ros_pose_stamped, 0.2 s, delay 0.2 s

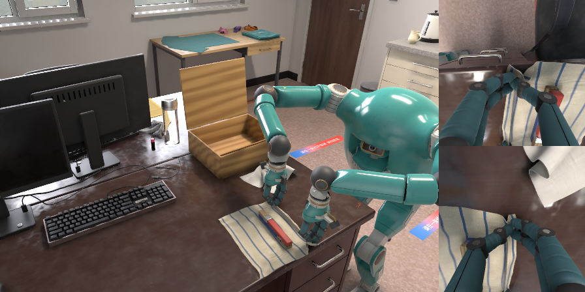R 554 -81 18, 0 0 -100, -100 -2 0, 0, tips 0 -6 145, 12 5 147, -12 4 147. L 578 124 20, 1 -1 -100, 100 -10 1, 0, tips 0 6 145, 12 -4 146, -12 -5 147. Base. Camera 1247 599 810, -48 -72 -51, -83 55 1
right_pose: {position: {x: 0.5542, y: -0.0806, z: 0.0185}, orientation: {x: 0.713, y: -0.701, z: 0.000, w: 0.002}}
right_gripper: {position: 0.0000}
right_thumb: {thumb_x: 0.0000, thumb_y: -0.0061, thumb_z: 0.1455}
right_index: {index_x: 0.0115, index_y: 0.0053, index_z: 0.1467}
right_middle: {middle_x: -0.0115, middle_y: 0.0042, middle_z: 0.1467}
left_pose: {position: {x: 0.5775, y: 0.1242, z: 0.0200}, orientation: {x: 0.741, y: 0.672, z: 0.001, w: 0.005}}
left_gripper: {position: 0.0000}
left_thumb: {thumb_x: 0.0000, thumb_y: 0.0059, thumb_z: 0.1453}
left_index: {index_x: 0.0115, index_y: -0.0037, index_z: 0.1461}
left_middle: {middle_x: -0.0115, middle_y: -0.0046, middle_z: 0.1466}
base: {forward: 0.0000, left: 0.0000, turn_left: 0.000}

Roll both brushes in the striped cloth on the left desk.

right_pose: {position: {x: 0.5340, y: -0.0817, z: 0.0183}, orientation: {x: 0.713, y: -0.702, z: 0.000, w: 0.003}}
right_thumb: {thumb_x: 0.0000, thumb_y: 0.0107, thumb_z: 0.1370}
right_index: {index_x: 0.0115, index_y: -0.0079, index_z: 0.1410}
right_middle: {middle_x: -0.0115, middle_y: -0.0087, middle_z: 0.1410}
left_pose: {position: {x: 0.5521, y: 0.1243, z: 0.0196}, orientation: {x: 0.734, y: 0.679, z: 0.002, w: 0.003}}
left_thumb: {thumb_x: 0.0000, thumb_y: -0.0100, thumb_z: 0.1372}
left_index: {index_x: 0.0115, index_y: 0.0077, index_z: 0.1399}
left_middle: {middle_x: -0.0115, middle_y: 0.0085, middle_z: 0.1402}
